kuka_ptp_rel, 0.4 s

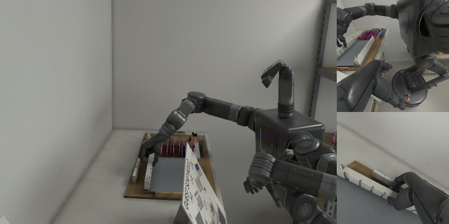R joints 107 38 -98 104 61 -71 86, 574 -123 64, 4 16 -99, 98 -20 1, 16, tips 15 31 124, 24 62 126, 6 62 125, -10 43 56, -22 42 51. L joints 66 92 -52 130 140 -83 -34, 210 260 96, -49 -8 -87, -15 99 0, 96, tips 15 12 123, 21 -106 124, 4 -106 125, -13 -107 122, -28 -104 102. Torso joints 210. Base. Camera 740 1249 659, -17 -95 -25, -99 16 4

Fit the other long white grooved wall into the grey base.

R: PTP_REL {A1 -0.33, A2 -0.02, A3 -0.59, A4 0.10, A5 -0.61, A6 0.55, A7 0.52}
R: GRIP(15.4)
R: SET_thumb({thumb_x -1.7, thumb_y -13.0, thumb_z 3.4})
R: SET_index({index_x 0.9, index_y 5.7, index_z 1.7})
R: SET_middle({middle_x -0.2, middle_y 4.7, middle_z 1.6})
